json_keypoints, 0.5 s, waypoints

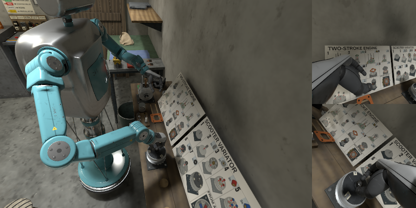R 461 -256 122, -1 -1 -100, 88 48 -1, 13, tips 15 27 124, 16 66 125, 7 44 64. L 432 90 231, 19 -72 -67, -97 -25 0, 15, tips 15 -26 124, 15 -69 125, 6 -44 74. Base. Camera 445 -732 836, -1 75 -66, 100 6 6
{"right": {"points": [462.1, -255.5, 242.1, 447.0, -264.1, 122.3, 475.7, -248.4, 122.0], "thumb": [15.1, 27.0, 124.2], "index": [15.7, 65.8, 125.5], "middle": [6.9, 43.7, 63.6]}, "left": {"points": [409.6, 176.1, 311.8, 414.8, 85.8, 231.1, 449.1, 94.6, 231.2], "thumb": [15.1, -25.8, 123.9], "index": [15.0, -68.8, 125.5], "middle": [6.1, -43.6, 73.8]}, "base": [0.0, 0.0, 0.000]}

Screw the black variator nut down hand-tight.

{"right": {"points": [461.8, -257.4, 242.5, 457.6, -272.5, 122.5, 465.2, -241.7, 122.6], "thumb": [15.2, 27.2, 124.0], "index": [14.7, 66.0, 125.5], "middle": [6.5, 42.4, 72.0]}, "left": {"points": [409.5, 176.0, 312.0, 414.8, 85.7, 231.3, 448.9, 94.4, 231.3], "thumb": [14.9, -25.8, 123.9], "index": [14.8, -68.5, 125.4], "middle": [6.0, -43.2, 73.4]}, "base": [0.0, -0.2, 0.000]}
